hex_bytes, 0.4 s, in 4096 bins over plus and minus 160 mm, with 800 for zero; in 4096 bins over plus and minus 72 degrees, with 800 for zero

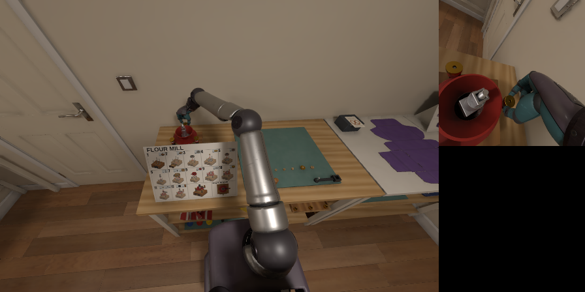R -208 594 687, 1 100 0, -91 0 42, 12, tips 15 27 124, 16 64 125, 7 45 63, -10 43 56, -22 42 51. Base. Camera 759, 0 76 65, 100 0 0

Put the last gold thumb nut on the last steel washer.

7FF7FD81E800800800FFF7FA78A8107E88818168007FF8147FE8048157FB80080C800800800
